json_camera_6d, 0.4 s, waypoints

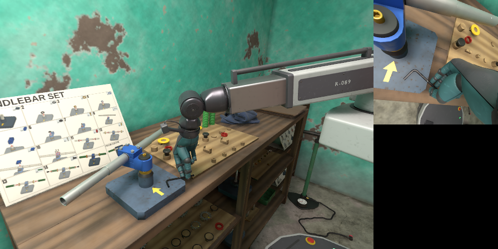R -1 160 697, 21 97 -11, -37 18 91, 7, tips 15 37 122, 24 60 122, 6 58 123, -8 31 78, -18 33 70. Base. Camera 433, 2 -93 -36
{"arm": {"position": [-0.001, 0.160, 0.697], "rotation": [-0.906, 0.149, -0.397, -0.370, 0.180, 0.912], "gripper": 0.007, "thumb": [0.015, 0.037, 0.122], "index": [0.024, 0.060, 0.122], "middle": [0.006, 0.058, 0.123], "ring": [-0.008, 0.031, 0.078], "little": [-0.018, 0.033, 0.070]}, "base": [0.000, 0.000, 0.000]}

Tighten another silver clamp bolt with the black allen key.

{"arm": {"position": [-0.001, 0.160, 0.697], "rotation": [-0.906, 0.149, -0.397, -0.370, 0.180, 0.911], "gripper": 0.002, "thumb": [0.015, 0.037, 0.122], "index": [0.024, 0.056, 0.121], "middle": [0.006, 0.055, 0.122], "ring": [-0.009, 0.031, 0.078], "little": [-0.018, 0.033, 0.070]}, "base": [0.000, 0.000, 0.000]}
